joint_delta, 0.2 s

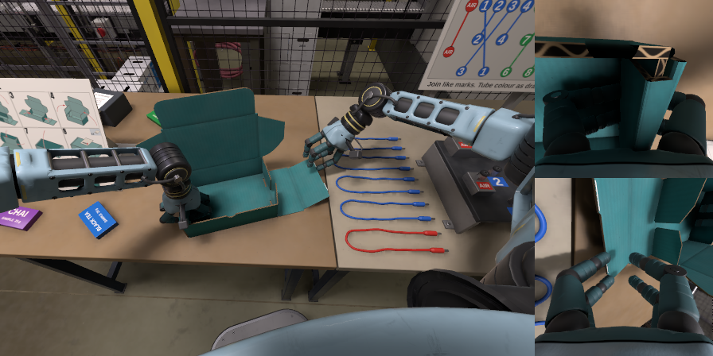R joints 74 65 -91 84 -58 63 99, 496 -265 61, 3 60 -80, 3 80 60, 23, tips 19 -24 131, 19 14 129, -19 14 129, -19 -22 130. L joints 94 23 -122 95 -91 65 162, 450 106 -3, 1 10 -99, -1 99 10, 3, tips 19 11 106, 19 -8 103, -19 -9 103, -19 10 104. Torso joints 678. Base. Camera 120 -24 568, 56 -16 -81, -28 -96 0

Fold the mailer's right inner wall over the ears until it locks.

R526488498529473507556492t500506498i500499499m500498499r500509498 L489490497484501498495497t500491492i500511491m500511491r500486489 T499 B500500500
